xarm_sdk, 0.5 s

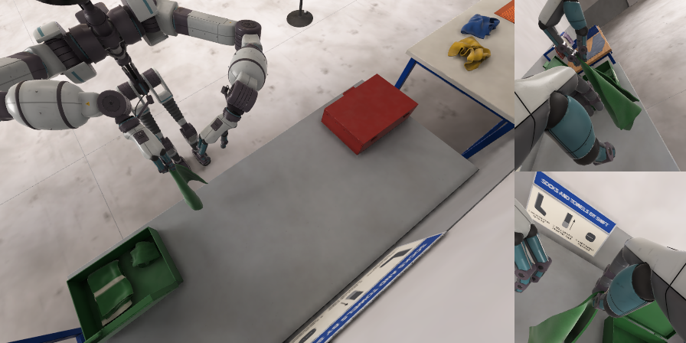R 770 -93 1235, 25 0 -97, 97 -2 25, 0, tips 21 50 153, 28 67 156, 6 53 151. L 771 79 1164, 2 -20 -98, -7 98 -20, 62, tips 21 -17 153, 30 -99 155, 6 -100 154. Base. Camera 1300 -29 1988, -38 20 -90, 60 80 -7
right.set_servo_cartesian([769.6, -92.6, 1234.7, 165.3, -0.6, 88.9])
right.set_gripper_position(0)
right.move_thumb(20.8, 50.1, 153.3)
right.move_index(28.2, 67.1, 156.0)
right.move_middle(5.6, 53.5, 150.6)
left.set_servo_cartesian([771.4, 79.1, 1163.6, -168.5, 0.3, -176.1])
left.set_gripper_position(445)
left.move_thumb(21.5, -16.7, 153.4)
left.move_index(29.9, -99.2, 154.7)
left.move_middle(5.8, -99.7, 154.2)
base.move(0.0, 0.0, 0.0)

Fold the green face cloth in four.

right.set_servo_cartesian([769.6, -92.6, 1234.8, 165.3, -0.6, 88.9])
right.move_thumb(25.8, 81.8, 139.1)
right.move_index(28.9, 40.9, 144.4)
right.move_middle(6.8, 49.8, 148.1)
left.move_thumb(21.6, -16.8, 153.4)
left.move_index(29.8, -99.0, 154.7)
left.move_middle(5.8, -99.8, 154.1)
base.move(0.1, 0.0, 0.0)
